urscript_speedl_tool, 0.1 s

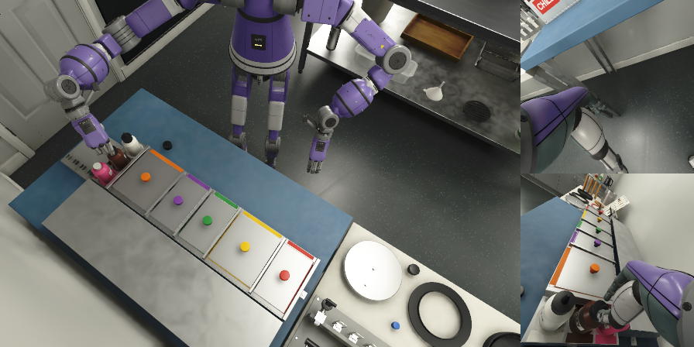R -465 882 525, 0 100 0, 58 0 -81, 9, tips 15 30 124, 15 64 125, 6 44 66, -10 41 61. L 258 1144 655, 4 97 24, 16 -25 96, 96, tips 15 12 123, 21 -106 124, 4 -106 125, -13 -107 122. Base. Camera 1894, 3 89 45, 100 -3 0

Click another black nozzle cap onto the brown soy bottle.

speedl(in_tool([-0.001, -0.003, -0.050, 0.00, 0.00, 0.00]), a=5) # right
rq_move(221) # right
set_thumb([0.000, 0.000, 0.000]) # right
set_index([0.000, 0.000, 0.000]) # right
set_middle([0.000, 0.000, 0.000]) # right
set_ring([0.000, 0.000, 0.000]) # right
speedl(in_tool([0.000, 0.000, 0.000, 0.00, 0.00, 0.00]), a=5) # left
rq_move(0) # left
set_thumb([0.000, 0.000, 0.000]) # left
set_index([0.000, 0.000, 0.000]) # left
set_middle([0.000, 0.000, 0.000]) # left
set_ring([0.000, 0.000, 0.000]) # left
set_base([0.000, 0.000, 0.00])
